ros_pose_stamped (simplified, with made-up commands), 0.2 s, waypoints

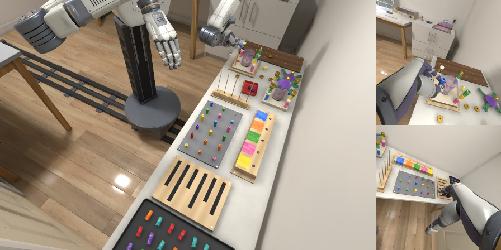R 504 -149 1088, 0 0 -100, 100 0 0, 96, tips 15 -12 123, 21 106 124, 4 106 125, -13 107 122, -28 104 102. L 462 295 936, 48 62 -62, 79 -62 -1, 2, tips 15 -35 123, 16 -59 125, 6 -44 68, -10 -42 60, -21 -41 54. Base. Camera 1014 -471 1517, -44 38 -81, 61 79 4
right_pose: {position: {x: 0.5037, y: -0.1490, z: 1.0883}, orientation: {x: -0.707, y: -0.707, z: 0.000, w: 0.000}}
right_gripper: {position: 0.0960}
right_thumb: {thumb_x: 0.0149, thumb_y: -0.0120, thumb_z: 0.1231}
right_index: {index_x: 0.0211, index_y: 0.1056, index_z: 0.1242}
right_middle: {middle_x: 0.0039, middle_y: 0.1063, middle_z: 0.1253}
right_ring: {ring_x: -0.0125, ring_y: 0.1067, ring_z: 0.1216}
right_little: {little_x: -0.0281, little_y: 0.1044, little_z: 0.1022}
left_pose: {position: {x: 0.4619, y: 0.2954, z: 0.9355}, orientation: {x: -0.811, y: -0.391, z: -0.389, w: 0.193}}
left_gripper: {position: 0.0020}
left_thumb: {thumb_x: 0.0154, thumb_y: -0.0345, thumb_z: 0.1235}
left_index: {index_x: 0.0158, index_y: -0.0588, index_z: 0.1249}
left_middle: {middle_x: 0.0060, middle_y: -0.0442, middle_z: 0.0676}
left_ring: {ring_x: -0.0099, ring_y: -0.0417, ring_z: 0.0600}
left_little: {little_x: -0.0211, little_y: -0.0408, little_z: 0.0543}
base: {forward: 0.0000, left: 0.0000, turn_left: 0.000}

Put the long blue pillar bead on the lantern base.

right_pose: {position: {x: 0.5038, y: -0.1488, z: 1.0882}, orientation: {x: -0.707, y: -0.707, z: 0.000, w: 0.000}}
left_pose: {position: {x: 0.4619, y: 0.2954, z: 0.9295}, orientation: {x: -0.811, y: -0.391, z: -0.389, w: 0.193}}
left_gripper: {position: 0.0000}
left_thumb: {thumb_x: 0.0154, thumb_y: -0.0374, thumb_z: 0.1228}
left_index: {index_x: 0.0161, index_y: -0.0560, index_z: 0.1241}
left_middle: {middle_x: 0.0059, middle_y: -0.0442, middle_z: 0.0677}
left_ring: {ring_x: -0.0100, ring_y: -0.0417, ring_z: 0.0600}
left_little: {little_x: -0.0206, little_y: -0.0408, little_z: 0.0544}
base: {forward: 0.0001, left: 0.0001, turn_left: 0.000}
